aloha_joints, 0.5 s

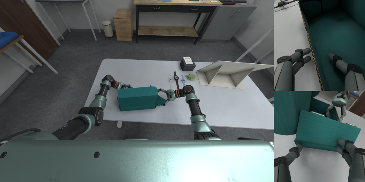R joints 8 17 81 71 -86 -24, 478 -171 72, 10 80 -59, 93 14 35, 89, tips 0 -53 146, 12 55 147, -12 52 147. L joints 31 -2 48 43 -83 -27, 559 61 26, -3 -69 -73, -94 27 -22, 44, tips 0 31 145, 12 -31 147, -12 -30 147. Torso joints 743. Base. Head 0 57. Camera 119 -1 741, 54 0 -84, 0 -100 0
[0.544, -0.027, 0.838, 0.743, -1.449, -0.466, 0.35, 0.000, 0.031, 0.145, 0.012, -0.031, 0.147, -0.012, -0.030, 0.147, 0.136, 0.304, 1.414, 1.236, -1.501, -0.412, 0.71, 0.000, -0.053, 0.146, 0.012, 0.055, 0.147, -0.012, 0.052, 0.147, 0.743, 0.000, 0.000, 0.000, -0.001, 1.001]

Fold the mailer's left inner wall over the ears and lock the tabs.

[0.540, -0.028, 0.818, 0.743, -1.416, -0.493, 0.37, 0.000, 0.035, 0.147, 0.012, -0.030, 0.147, -0.012, -0.030, 0.147, 0.229, 0.203, 1.399, 1.053, -1.686, -0.576, 0.74, 0.000, -0.056, 0.146, 0.012, 0.055, 0.147, -0.012, 0.054, 0.147, 0.742, 0.000, 0.000, 0.000, -0.002, 1.001]
